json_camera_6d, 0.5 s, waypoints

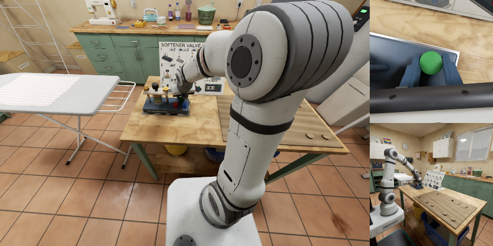R -18 -152 712, -11 17 98, 97 -19 14, 33. Base. Camera 527, 0 -63 -77
{"arm": {"position": [-0.018, -0.152, 0.712], "rotation": [-0.207, -0.967, 0.146, 0.972, -0.187, 0.140], "gripper": 0.033}, "base": [0.000, 0.000, 0.000]}

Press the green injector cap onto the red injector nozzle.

{"arm": {"position": [-0.019, -0.140, 0.725], "rotation": [-0.207, -0.968, 0.145, 0.972, -0.187, 0.141], "gripper": 0.000}, "base": [0.000, 0.000, 0.000]}
